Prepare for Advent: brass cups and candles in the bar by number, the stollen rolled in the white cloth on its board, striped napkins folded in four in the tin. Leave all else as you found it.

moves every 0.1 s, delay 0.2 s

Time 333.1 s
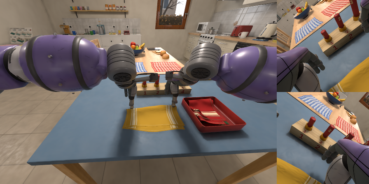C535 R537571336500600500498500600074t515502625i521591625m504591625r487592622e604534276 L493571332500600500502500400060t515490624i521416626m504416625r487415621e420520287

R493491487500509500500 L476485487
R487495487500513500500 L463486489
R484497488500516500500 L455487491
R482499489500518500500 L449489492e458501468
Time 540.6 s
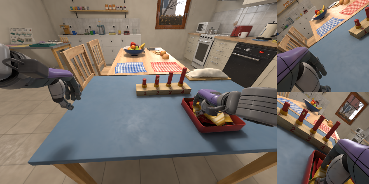C535 R564579326502596527508472596015t515526624i515568626m506543574r490540566e623535245 L449553308499600509505509401025t515473624i521433625m504433625r488433622e382523250

R500501502492500500500
R500501503490500501500
R500501503489500501500
R500502502489500501500
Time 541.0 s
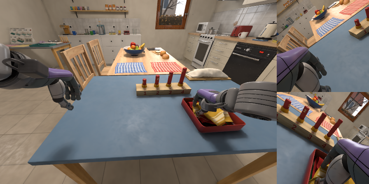C535 R564580327501598518508481598015t515526624i515568626m506543574r490540566e622534247 L449553308499600509505509401025t515473624i521433625m504433625r488433622e382523250

R500502502490500501500
R500501501494500500500
hold
hold
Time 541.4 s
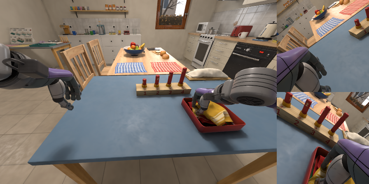C535 R564580327500600505508495600015t515526624i515568626m506543574r490540566e621533251 L449553308499600509505509401025t515473624i521433625m504433625r488433622e382523250

hold
R500500499t500505500i500494500
R500500498
R500499497i500494500
R500499497t500504500i501494500
R500500497t500504500i501494500
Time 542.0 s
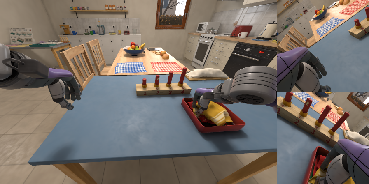C535 R564580326500600505508495600008t515530624i515563626m506543574r490540566e621533251 L449553308499600509505509401025t515473624i521433625m504433625r488433622e382523250

R500500497t500504500i501494500
R500500497t500504500i501494500
R500500497t500504500i501494500
R500500497t500505500i501493499
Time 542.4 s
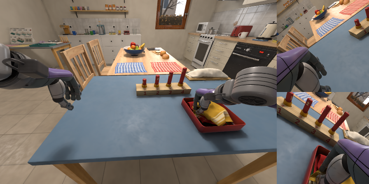C535 R564580325500600505508495600001t515534624i516557626m506543574r490540566e621533250 L449553308499600509505509401025t515473624i521433625m504433625r488433622e382523250

Rt500505500i501494498
R500500499t500505500i501495498
R500500499i500498500
Rt501510497i501493497r500500499
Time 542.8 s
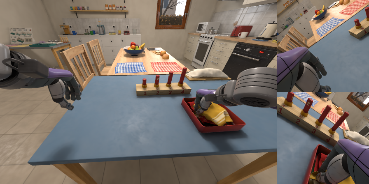C535 R564580324500600505508495600000t515536625i517551625m506543574r490540566e621533249 L449553308499600509505509401025t515473624i521433625m504433625r488433622e382523250

Rt501515495i502487495m500500497r500500497
Rt502518494i503482493
Rm500500497r500500497
Rm500500497r500500497
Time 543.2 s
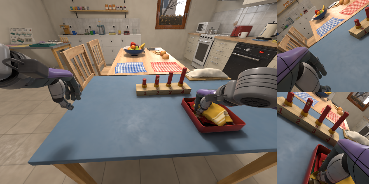C535 R564580324500600505508495600000t515538625i518552626m506543572r490540564e621533249 L449553308499600509505509401025t515473624i521433625m504433625r488433622e382523250

Rt502518494m500500497
Rm500500497r500500497
R499497498m500500497r500501497
R499495497500499500500m500500497
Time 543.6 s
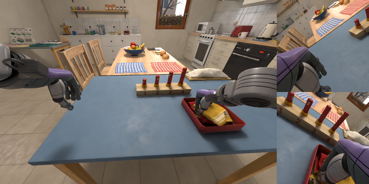C535 R564580324500600505508495600000t514537625i517551625m506543568r490540561e621533249 L449553308499600509505509401025t515473624i521433625m504433625r488433622e382523250

R500494498499496500500m500500497r500501497
R501495499498492500500m500500497r500501498
R501497500498489500500m500501498
R502498499499487499500r500501499
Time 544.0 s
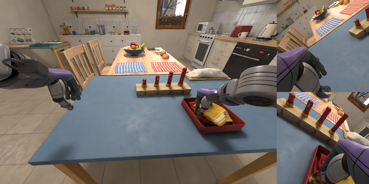C535 R564578323500600504504496600000t514537625i517551625m506543565r490541557e622533248 L449553308499600509505509401025t515473624i521433625m504433625r488433622e382523250

R502499499499487499500m500501499r500501499
R502500499499487498500
R502500499499487498500
R502500499500486498500
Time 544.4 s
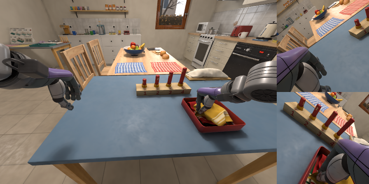C535 R564577323501600503486497599000t514537625i517550625m506545563r490543556e623533245 L449553308499600509505509401025t515473624i521433625m504433625r488433622e382523250

R501500499500486499500
R501501499500487499500
R502500499500487498500
R502500499500487498500
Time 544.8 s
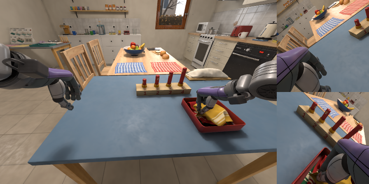C535 R565577322503600503467498595000t514537625i517550625m506545563r490543556e623534243 L449553308499600509505509401025t515473624i521433625m504433625r488433622e382523250

R502500499500487498500
R501500499500488498500
R501500499500492499500
hold
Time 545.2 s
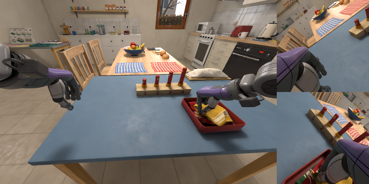C535 R566578322505600504451499587000t514537625i517550625m506545563r490543556e624534242 L449553308499600509505509401025t515473624i521433625m504433625r488433622e382523250

hold
hold
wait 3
R500501499
hold
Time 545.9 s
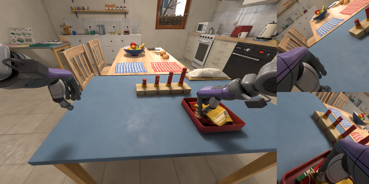C535 R566578322505600504447500585000t514537625i517550625m506545563r490543556e624534242 L449553308499600509505509401025t515473624i521433625m504433625r488433622e382523250

hold
hold
R501500498
R503500497
R503500495
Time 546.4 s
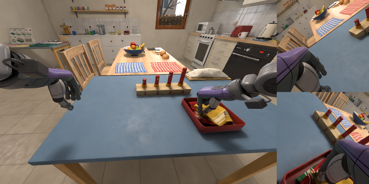C535 R566578321505600504447500585000t514537625i517550625m506545563r490543556e624534241 L449553308499600509505509401025t515473624i521433625m504433625r488433622e382523250

R503501495
R502502496
R501503497
hold
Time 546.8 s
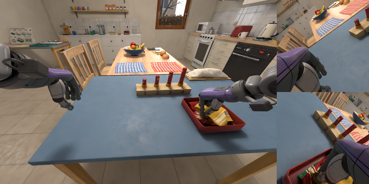C535 R567578319505600504447500585000t514537625i517550625m506545563r490543556e624535239 L449553308499600509505509401025t515473624i521433625m504433625r488433622e382523250

R500501499
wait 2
R499500501t502516495i502487495m500500501r500500501
R499500502t502507497i501497498m500499505r500499504
R498500503t501496499i499509500m500498508r500499505
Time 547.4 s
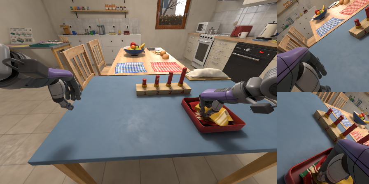C535 R567579319505600504447500585000t514537625i517550625m506545563r490543556e625535239 L449553308499600509505509401025t515473624i521433625m504433625r488433622e382523250

R498500503t501493499i498515501m500500506r500497507
R498499503t501491500i498513500m500500503r500498507
R498497502t500495500i499507500m500500502r500499505
R499494501i500501499m500500502
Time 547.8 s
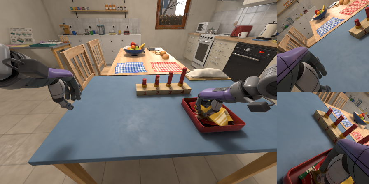C535 R567579320506600504447500584006t515532624i515563626m507544570r490540564e624535240 L449553308499600509505509401025t515473624i521433625m504433625r488433622e382523250

R500492501i500499500m500500502
R500489500m500500502
R500487500m500500502
R500491500
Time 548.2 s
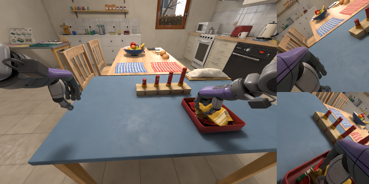C535 R566575320505600504447500585008t515530624i515564625m507543573r490540566e624534241 L449553308499600509505509401025t515473624i521433625m504433625r488433622e382523250

hold
hold
hold
R501500500500502500500t501494500i500506500
R502499500499505500500t501491500i500509500
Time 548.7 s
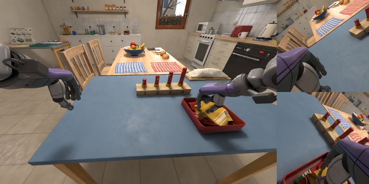C535 R566573320505600504447500585008t515530624i515563625m507544574r490540566e624534241 L449553308499600509505509401025t515473624i521433625m504433625r488433622e382523250

R502498499499508501500t500492500
R502497499500511501500
R503497499500515501500
R504497498500517502500
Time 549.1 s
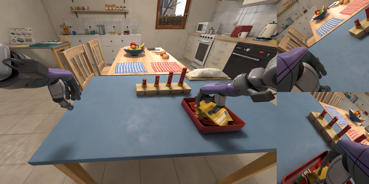C535 R567572320505600503456500590021t515522624i515572625m507544574r490540566e624534241 L449553308499600509505509401025t515473624i521433625m504433625r488433622e382523250

R505497498500518502500
R505497498500518502500
R505497499499518502500
R504497498499518502500
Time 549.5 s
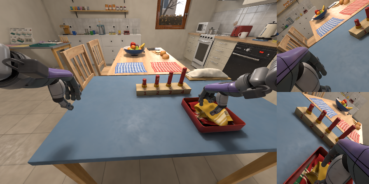C535 R569571319503600501479499598022t515521624i515572625m507544574r490540566e624534240 L449553308499600509505509401025t515473624i521433625m504433625r488433622e382523250

R505498498500518501500
R505498498500518501500
R504498498500518501500
R503499498500518501500
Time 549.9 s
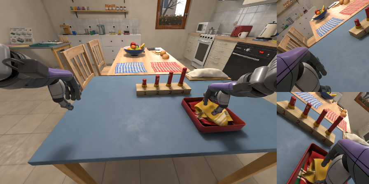C535 R571570319501600501505499600022t515521624i515572625m507544574r490540566e624533242 L449553308499600509505509401025t515473624i521433625m504433625r488433622e382523250

R503499499500518501500
R503500499499518500500e496494511 Le501500500
R503500498499518500500
R503499498500518500500
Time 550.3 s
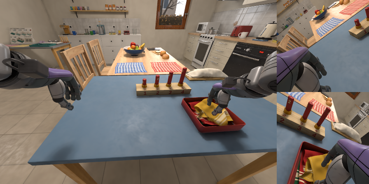C535 R572570318499600500530500595022t515521624i515572625m507544574r490540566e623532246 L449553308499600509505509401025t515473624i521433625m504433625r488433622e382523250

R503500498500519500500
R503500499500519499500
R503500499500518499500
R503500499500517500500
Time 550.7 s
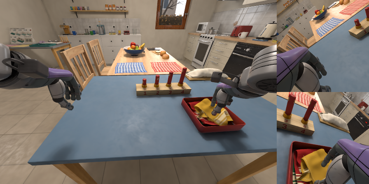C535 R573570317500600500555500584022t515521624i515572625m507544574r490540566e620530251 L449553308499600509505509401025t515473624i521433625m504433625r488433622e382523250

R504501498500518500500
R503501498500518500500
R503501498500518500500e493494514
R503501499499518500500
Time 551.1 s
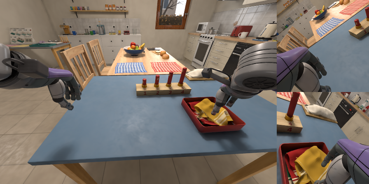C535 R575570316500600501574500567022t515521624i515572625m507544574r490540566e618530256 L449553308499600509505509401025t515473624i521433625m504433625r488433622e382523250

R503501499499518500500
R503501499500516500500
R503500498500513500500
R503500498500511500500e497496506
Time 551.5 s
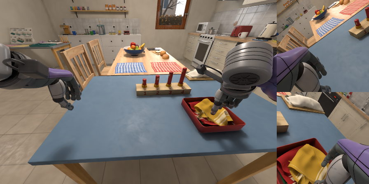C535 R576570316500600500588500547022t515521624i515572625m507544574r490540566e615528261 L449553308499600509505509401025t515473624i521433625m504433625r488433622e382523250

R501501499500508500500
R501501500500506500500e497493503 Le500500500
hold
hold
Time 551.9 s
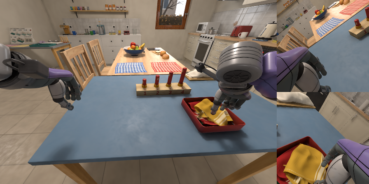C535 R577571315500600500593500536022t515521624i515572625m507544574r490540566e614527263 L449554308499600509505509401025t515473624i521433625m504433625r488433622e382523250

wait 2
Rt504502500i500504500m500500501
Rt529516498i500516500m499502517r500499507
Rt548536486i503547490m497526544r499508533
Rt547555469i507558478m497578544r495550553
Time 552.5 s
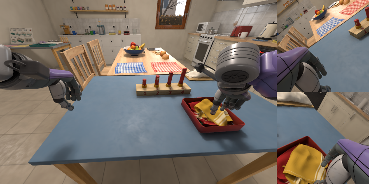C535 R577571316500600500594500535022t518522624i515575626m507543575r490540566e614526263 L449554308499600509505509401025t515473624i521433625m504433625r488433622e382524250

Rt520562457i509546476m499605508r493594531
Rt493550462i508523484r494594496
Rt484528479i505509492m501536479r496557476
Rt490508495i501500501m500507494
